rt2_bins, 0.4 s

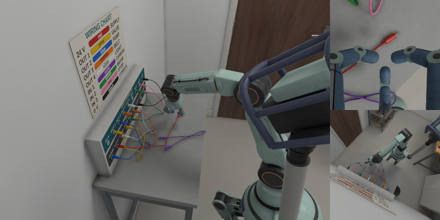R 488 -159 70, 6 -40 -92, -81 -55 19, 22, tips 0 -19 132, 16 9 132, -16 9 133. Base. Camera 131 664 829, 35 -68 -64, -89 -45 -2

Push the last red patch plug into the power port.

0 129 124 126 131 129 120 215 128 128 128 128 128 128 128 128 128 128 128 128
